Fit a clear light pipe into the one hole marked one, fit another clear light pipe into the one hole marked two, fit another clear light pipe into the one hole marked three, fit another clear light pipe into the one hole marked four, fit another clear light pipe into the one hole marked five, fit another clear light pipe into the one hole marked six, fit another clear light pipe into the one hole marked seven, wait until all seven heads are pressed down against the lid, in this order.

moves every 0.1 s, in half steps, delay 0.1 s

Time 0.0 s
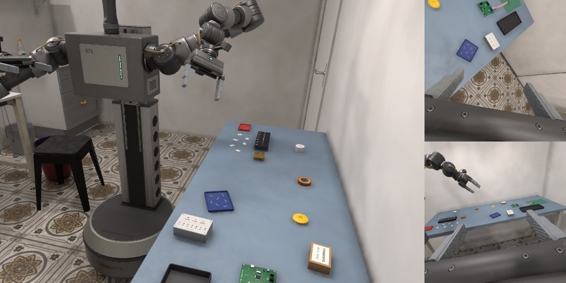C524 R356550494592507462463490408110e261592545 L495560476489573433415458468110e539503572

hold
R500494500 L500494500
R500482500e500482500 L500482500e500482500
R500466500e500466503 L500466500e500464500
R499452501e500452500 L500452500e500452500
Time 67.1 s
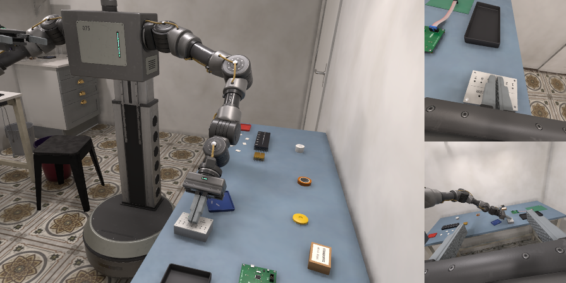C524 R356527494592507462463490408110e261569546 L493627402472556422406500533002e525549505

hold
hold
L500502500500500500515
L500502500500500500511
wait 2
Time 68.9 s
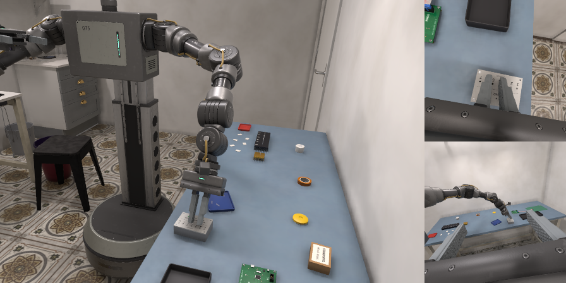C524 R356527494592507462463489408110e261569546 L495628401482585450406500533014e514540491

hold
hold
hold
L502492507504498498495
L506478520508494497500
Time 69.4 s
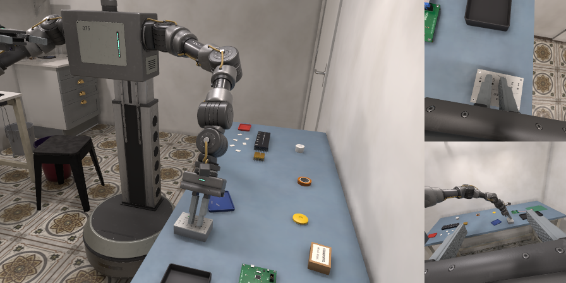C524 R356527494592507462463489408110e260569546 L495628401483585450406500533014e514540491

L515472552518488495500
L523480587531482490500
L530494612545474490500
L534508619553470489500
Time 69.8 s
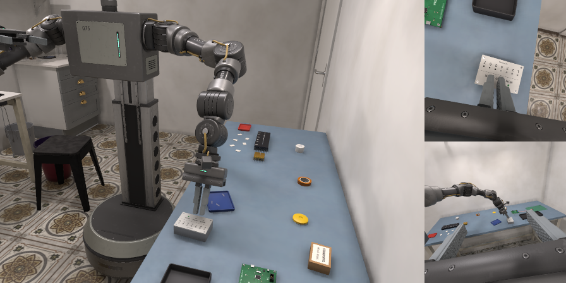C524 R356527494592507462463489408110e261569545 L498624413491592463403500524007e519534494

L533524615553470492500
L530536606549474494500e483500487
L523538587535482497500
L517532564520490499500
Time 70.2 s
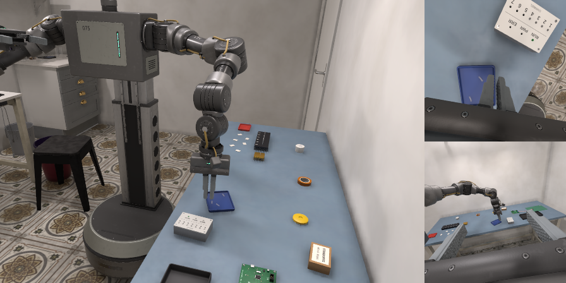C524 R356528494592507462463490408110e261569546 L505629435500600495400500505007e517533493

L510522536
L503508514
hold
hold
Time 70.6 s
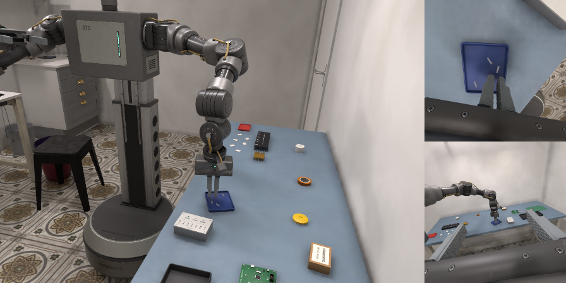C524 R357527494592507462463490408110e261569546 L506632442500600500400500502007e519534494

hold
L500502497500498500500
L500504492
L498506490
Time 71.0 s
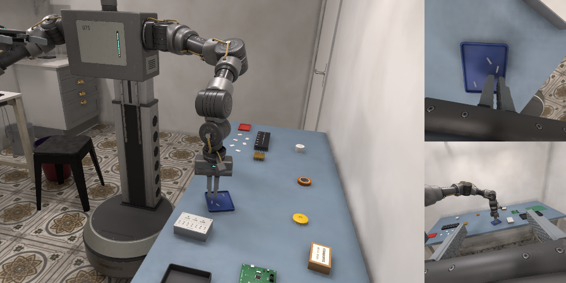C524 R356527494592507462463489408110e261569546 L506632441500600500400500501007e518534494

L498506493
L500508497
L500510497
L501510499
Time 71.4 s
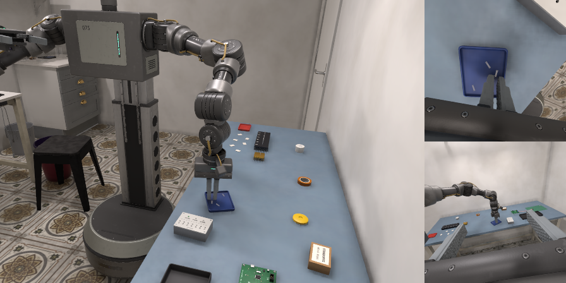C524 R356528494592507462463490408110e261569546 L506634440500600500400500501007e516536493

L500510500
L500510500
hold
hold
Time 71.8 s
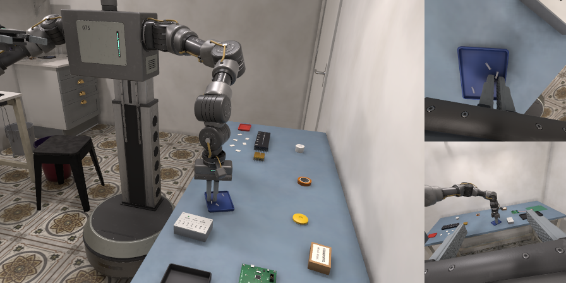C524 R356528494592507462463490408110e261569546 L506636440500600500400500501007e516536492

hold
hold
hold
L500500500501500499493
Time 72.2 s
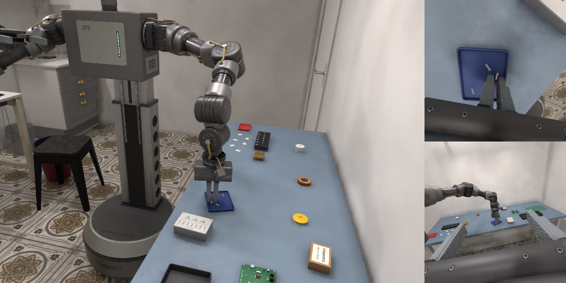C524 R356527494592507462463490408110e261569546 L506636440500600500400500501007e516536492

hold
hold
hold
hold
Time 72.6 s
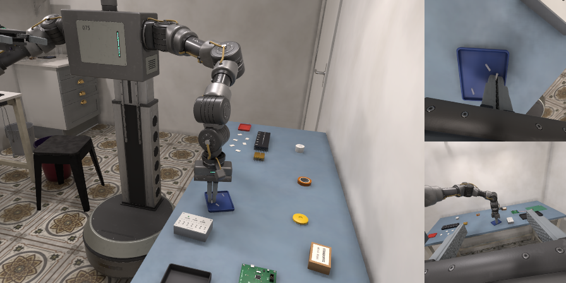C524 R356527494592507462463490408110e261569546 L506636440501600501400501501002e515536492

hold
L500494500
L500488503500500500509
L503484508
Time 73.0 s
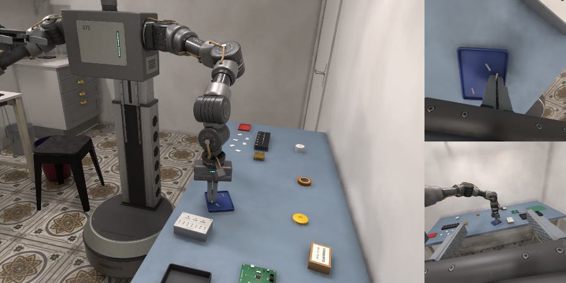C524 R356528494592507462463490408110e261569546 L506635440501600501400500501001e516536492

L508488515
L508496518499500501509
L508506518499500501509
L505510513500500500509
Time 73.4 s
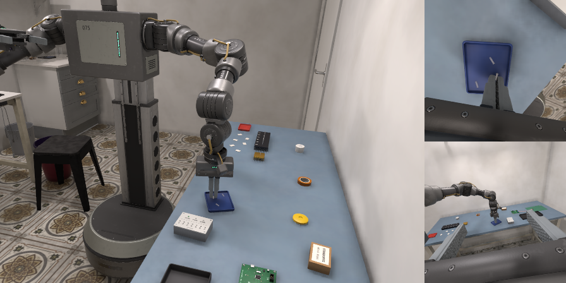C524 R356527494592507462463490408110e261569546 L508634443500600500400500501002e519535495

L502510504500498500509
L500508500500498500509
L500506500500500500509
hold
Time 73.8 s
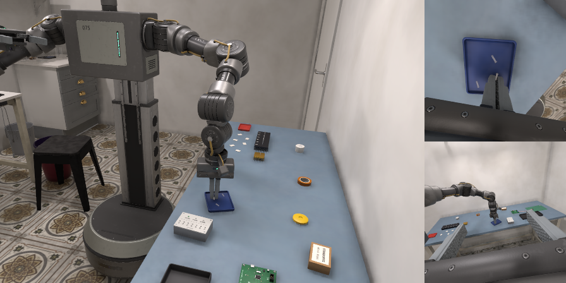C524 R356528494592507462463490408110e261569546 L508636443500600500400500501002e519536495

L500502500500500500509
L500500500
hold
hold
L500500500500500500514
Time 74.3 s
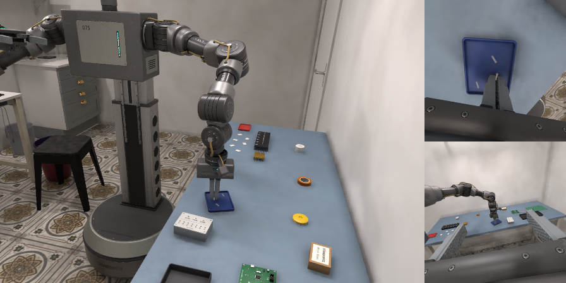C524 R356527494592507462463490408110e261569546 L508636443500600500400500501002e519536495

L500500500500500500507
hold
hold
hold
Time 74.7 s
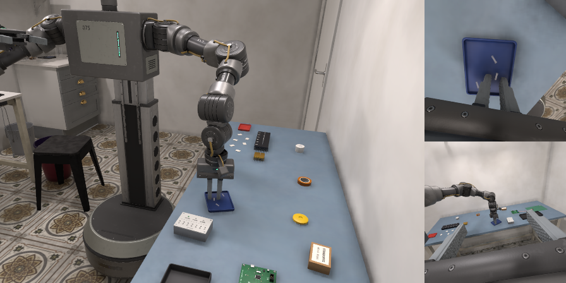C524 R356527494592507462463490408110e261569546 L508636443500600500400500501009e519536495

hold
L500494500
L500486500
L500482506
L500482511
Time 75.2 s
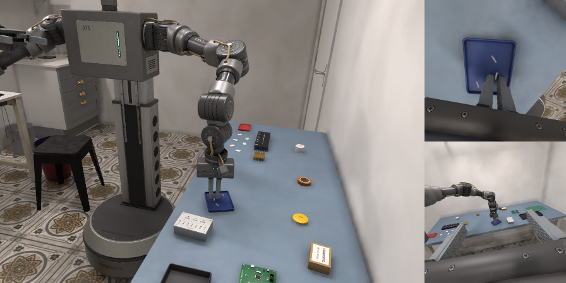C524 R356528494592507462463490408110e261569546 L508634443500600500400500501009e520535496

L500488511
L500494506
hold
hold
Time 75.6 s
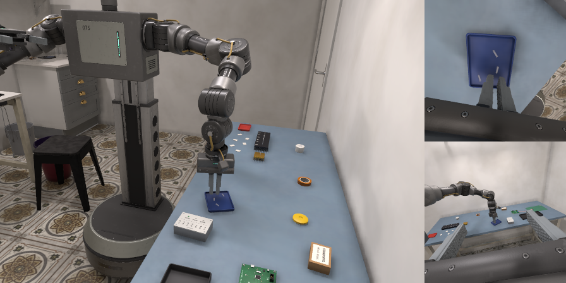C524 R356527494592507462463489408110e261569546 L508632445500600500400500501009e522534497

L498500487500502500500
L499502475
L497506470
L499508475
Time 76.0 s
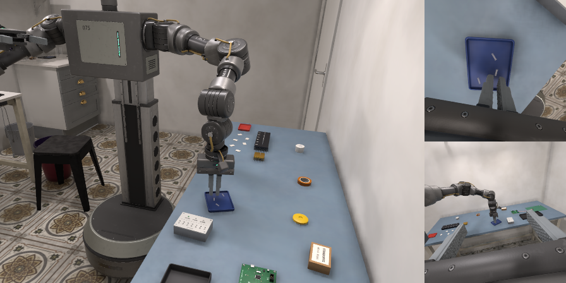C524 R356527494592507462463489408110e261569546 L508632442500600500400500501009e518535494

L499508483
L501510493
L500510497
L500510500
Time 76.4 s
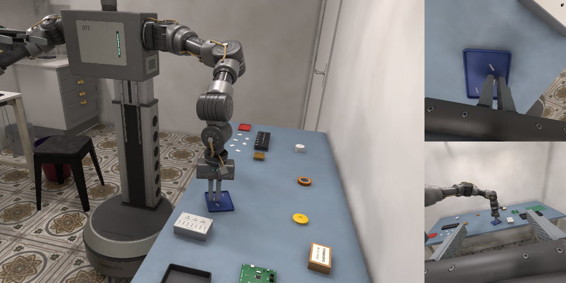C524 R356527494592507462463490408110e261569546 L508635439500600500400500502009e516536492

L500508500
hold
hold
hold
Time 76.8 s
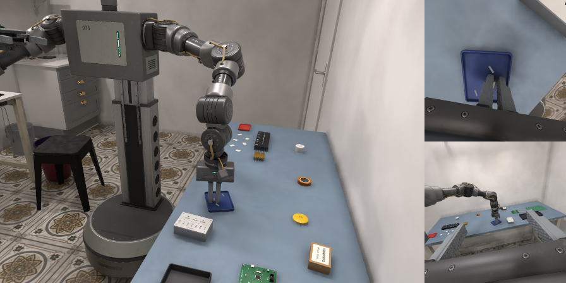C524 R356527494592507462463490408110e261569546 L508636439500600500400500502009e516537492

L500500500500500500491
L500500500
hold
hold
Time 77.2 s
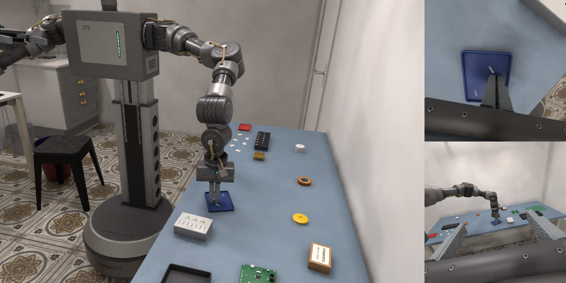C524 R356528494592507462463490408110e261569546 L508636439500600500400500502003e516537492

hold
hold
L500474497497502500509
L495450487492504500500
L481440453475512501500
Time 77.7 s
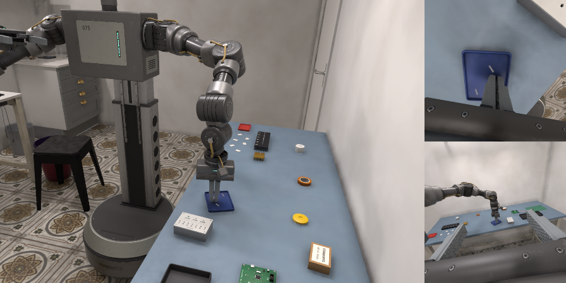C524 R356528494592507462463490408110e261569546 L507631438500600498400500503003e518534493

L467446418456520503509
L458466395441526508509
L456484388432528511509e531512531
L457496387433528514509
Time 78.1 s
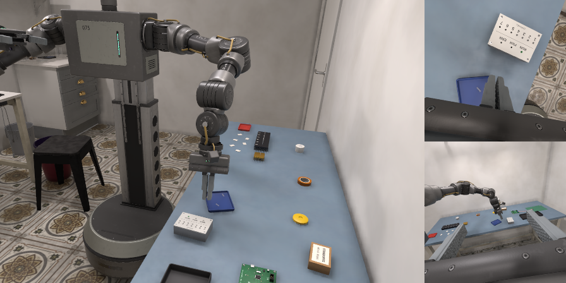C524 R356528494592507462463490408110e261569546 L500624420493593464402500519003e523533498

L459496391438524517509
L468498411454518512509
L475500436471512508500
L486500465485506505509
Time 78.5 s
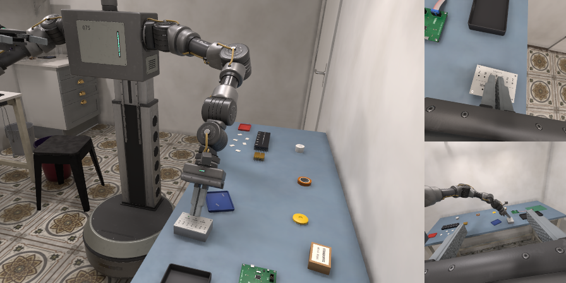C524 R356527494592507462463490408110e261569546 L493624402480576439405500532003e521540498

L494500486
hold
hold
hold
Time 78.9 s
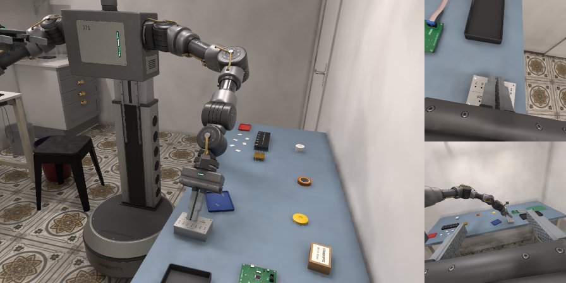C524 R357527494592507462463489408110e261569546 L493624400478574437405500532004e521541497

L495504485497500500500
L490506472494500500500
L489512468493500502500
L491518475493500502500
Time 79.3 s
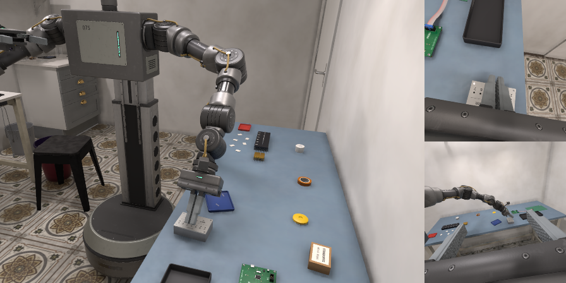C524 R356527494592507462463490408110e261569546 L491625396478572435405500533004e517543495

L495520487
L499518499
L503510506
L502502507
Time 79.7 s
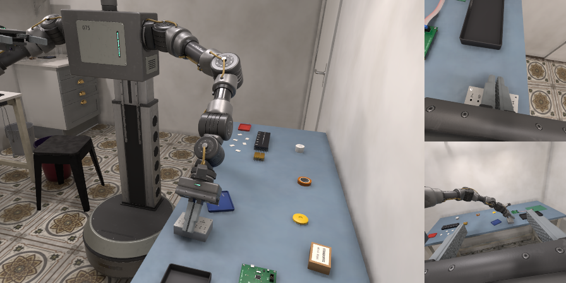C524 R356527494592507462463490408110e261569546 L491628394477571433405500532004e516546494

L502498507
L502498507
L503498506500500500509
L503498506500500500509
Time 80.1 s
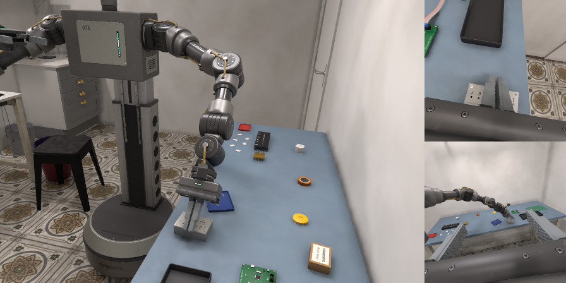C524 R356527494592507462463490408110e261569546 L491628395477571433405500532004e517546495

L503496506
L502496504
L500496503500500500509
L500498503
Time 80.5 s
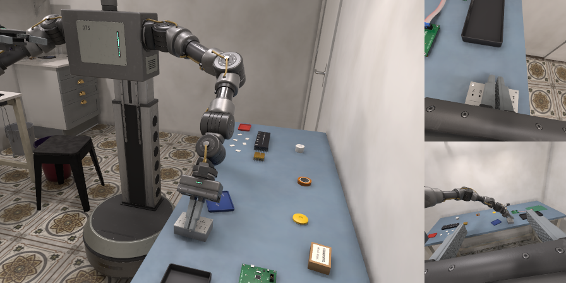C524 R356527494592507462463490408110e261569546 L491628396477571433405500533004e518545496

hold
hold
L500492497500500500490
L498484496
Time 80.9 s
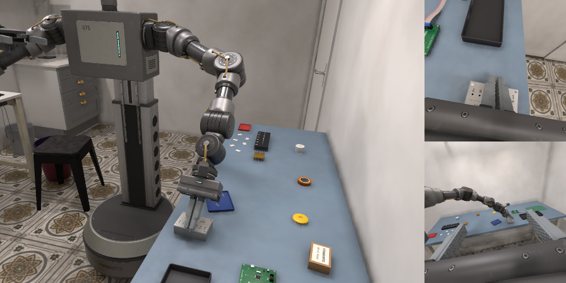C524 R356527494592507462463490408110e261569546 L491627396477571433405500532004e518545496

L498482496
L501488501
L510494515496500502500
L519498526492500503500
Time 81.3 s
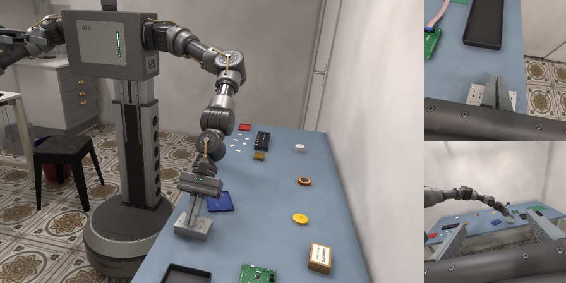C524 R356528494592507462463490408110e261569546 L492624397477570433405500532002e520543497

L522502529490500505500
L519504523490500505500
L510506515
hold
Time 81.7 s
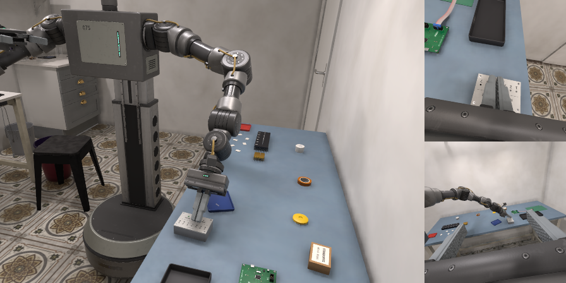C524 R357527494592507462463489408110e261569546 L496625401476566429405500532002e525544503

hold
hold
hold
L501500501497500500500
L501502501493500502500
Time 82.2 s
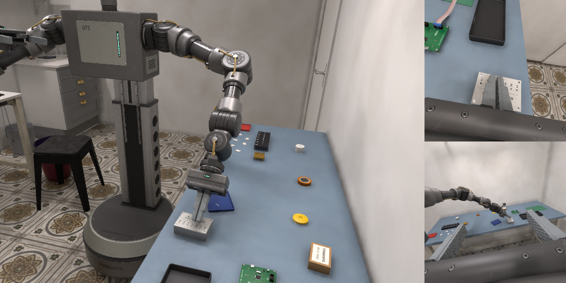C524 R356527494592507462463490408110e261569546 L496625401476566429405500532002e525545503

L501502501492500503500
L500502500
L499502501
L497502500
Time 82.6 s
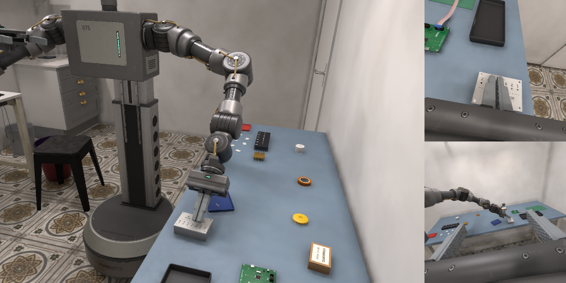C524 R356527494592507462463490408110e261569546 L496626402475562426405500532002e525546504

L500502500
L500504500
hold
L500504500
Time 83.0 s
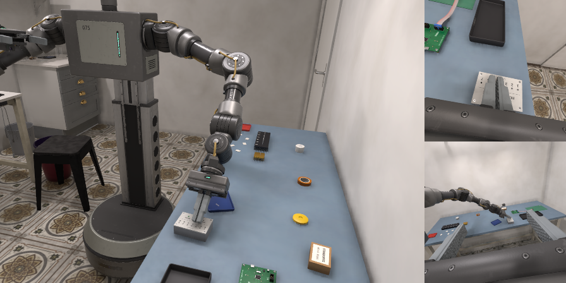C524 R356527494592507462463490408110e261569546 L496626402475562426405500532003e525546504

L500504500
L500504500
L500504500
hold
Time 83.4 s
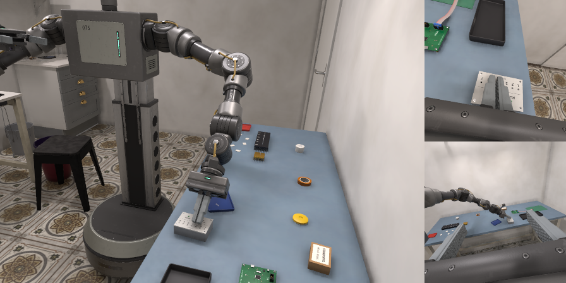C524 R356527494592507462463489408110e261569546 L496627402475562426405500532003e525547503

hold
L500504500500500500514
L500504500500500500510
hold
L500502500
L500498500504500498500
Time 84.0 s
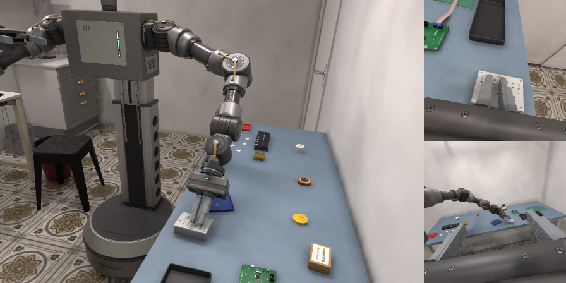C524 R356528494592507462463490408110e261569546 L496627402475562426405500532013e525547503

L500488497513500495500
L501480493524500492500
L507482493531500490500
L513494495533500487500
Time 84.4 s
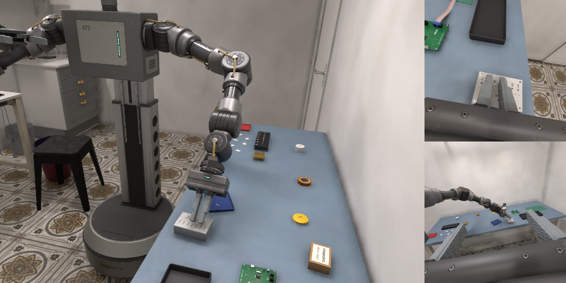C524 R357527494592507462463489408110e261569546 L496625401477570433405500532013e522542500

L510504495533500487500
L504510496532500489500
L500512500522500493500
L499512501
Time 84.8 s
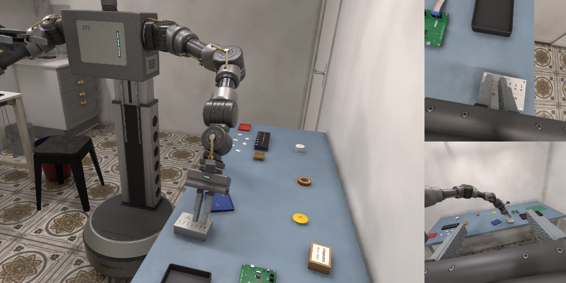C524 R356527494592507462463490408110e261569546 L498626400482585450406500533013e514539491

L500516503
L501518501
L501516501
hold
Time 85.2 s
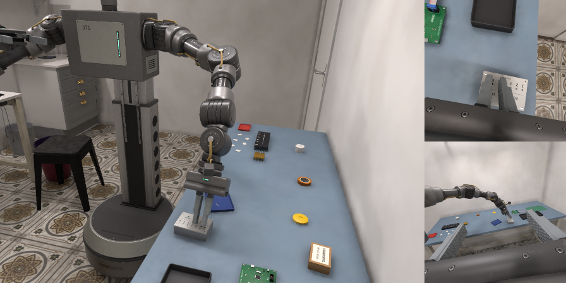C524 R356527494592507462463489408110e261569546 L498627400483586451405500533013e513540490

hold
hold
hold
L500508500
Le500518503
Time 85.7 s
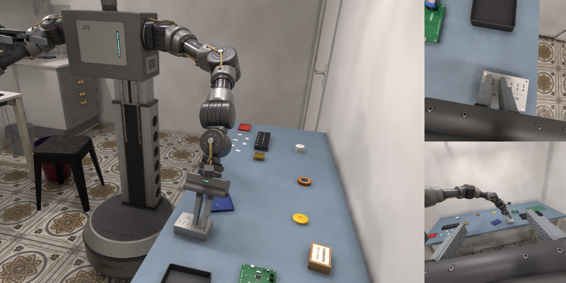C524 R356527494592507462463489408110e261569546 L498628400483586452405500533013e512541490

Le502530510
Le502534513
Le499532510
L500506500e497532509
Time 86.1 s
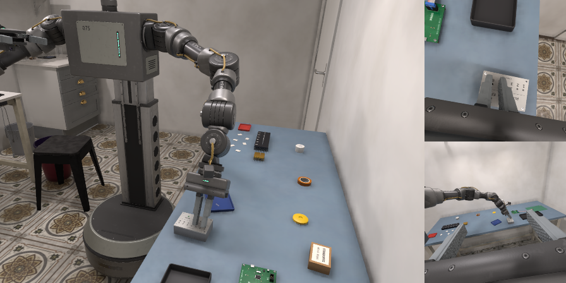C524 R356527494592507462463489408110e261569546 L497628400483586452405500533013e513546492

Le496532507
Le495532509
Le493532507
Le492532506
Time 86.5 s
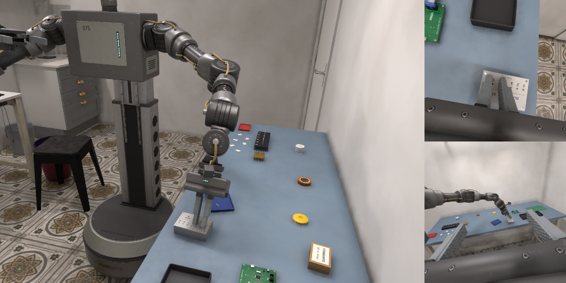C524 R356527494592507462463489408110e261569546 L497628400483586452405499533013e512552493

Le490532507
Le490530505
Le489530506
Le487530505
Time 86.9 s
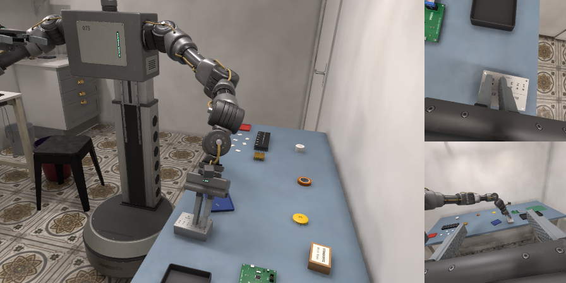C524 R356527494592507462463489408110e261569545 L497628400483586452406500533013e511557494

Le486530503
Le485532505
Le483530503
L501504499499498499496e485530505
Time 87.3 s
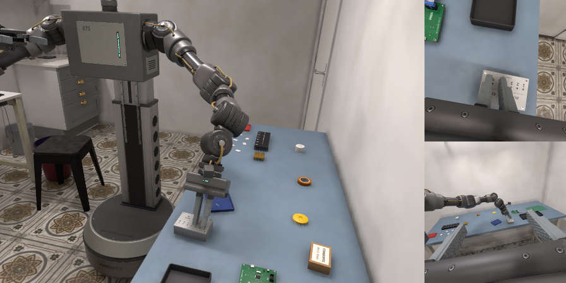C524 R356527494592507462463489408110e260569545 L497628400483586452406499533013e508563495

L504492501501482499500e493526510
L509480505504464498500
L513476509506444497500
L518480516507432498500
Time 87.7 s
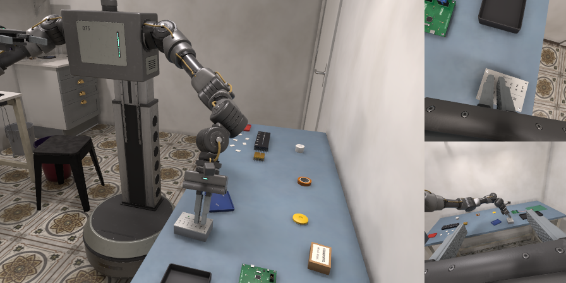C524 R356528494592507462463490408110e260569546 L499625401494587452401500512007e508567497

L518488519508426500500
L519492520510426501500
L516496518509426503500
L516498518509424503500e457504473
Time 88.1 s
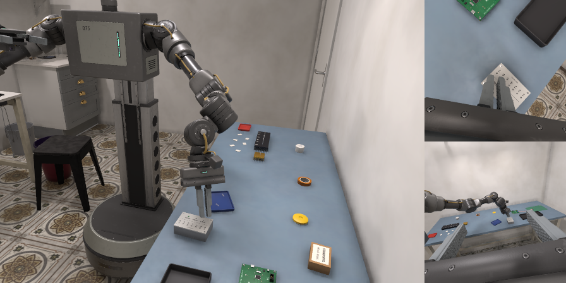C524 R356527494592507462463490408110e261569546 L502624405516590460407500462007e504568495

L515498519507424504500
L514500521509426505500
L514500521507426507500
L514500521507426507500
